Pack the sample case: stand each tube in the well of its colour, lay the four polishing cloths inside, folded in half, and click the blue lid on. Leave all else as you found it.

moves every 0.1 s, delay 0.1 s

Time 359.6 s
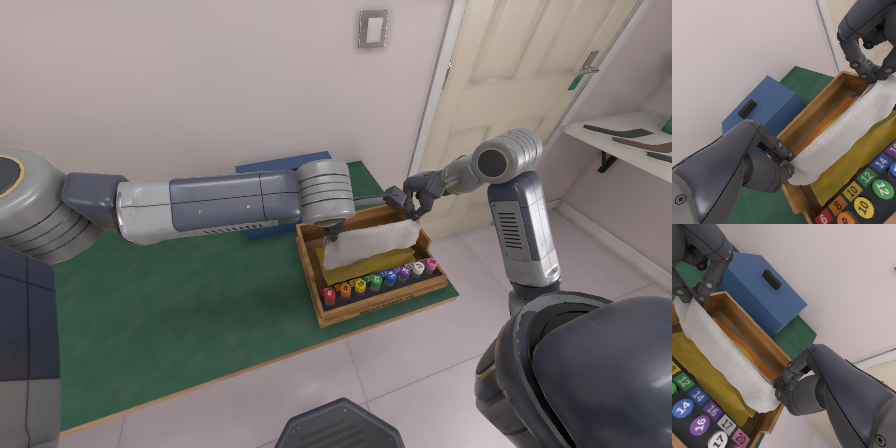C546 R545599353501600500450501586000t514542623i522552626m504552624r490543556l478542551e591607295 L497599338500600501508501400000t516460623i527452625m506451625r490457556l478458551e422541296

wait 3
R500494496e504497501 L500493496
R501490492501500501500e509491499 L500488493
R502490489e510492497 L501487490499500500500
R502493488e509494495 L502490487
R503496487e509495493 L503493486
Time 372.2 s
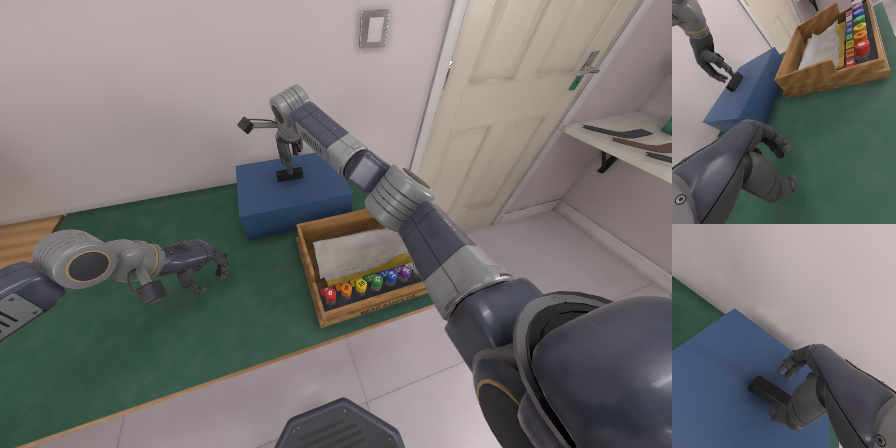C546 R465602410500600500470500595044t515518624i524576625m506577625r490540566l479539559e528568331 L430620323501600500443500418031t515476624i524430625m507430626r490459566l479461560e371566238

R502503498
R502505499
R501505499
R502504499
R502504498
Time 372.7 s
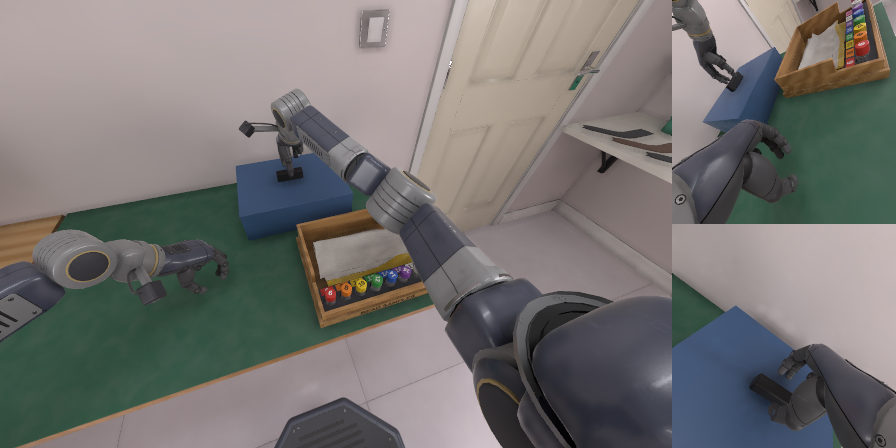C546 R465604410500600500470500595044t515518624i524576625m506577625r490540566l479539559e528570331 L430620323501600500443500418031t515476624i524430625m507430626r490459566l479461560e371566237

R502505498
R502506499
R502506499
R501505499
R501504499501500500500
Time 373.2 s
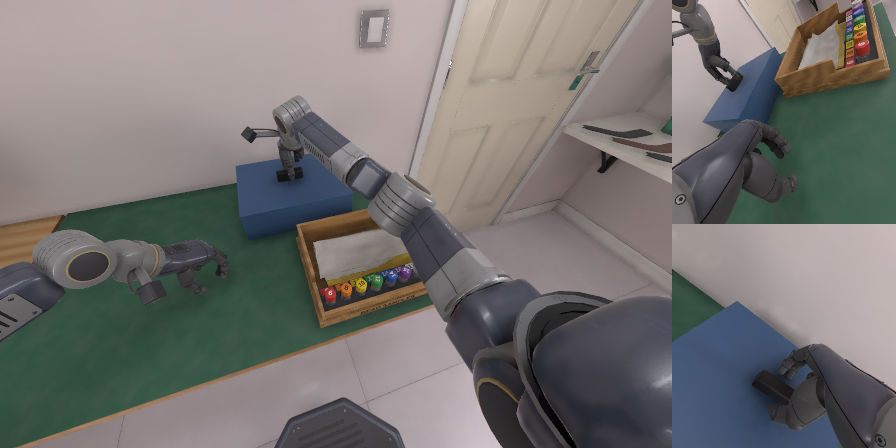C546 R466607410500600500470500595044t515518624i524576625m506577625r490540566l479539559e529572331 L430620323501600500443500418031t515476624i524430625m507430626r490459566l479461560e371566237

R501504498
R502505498
R502504499
hold
hold
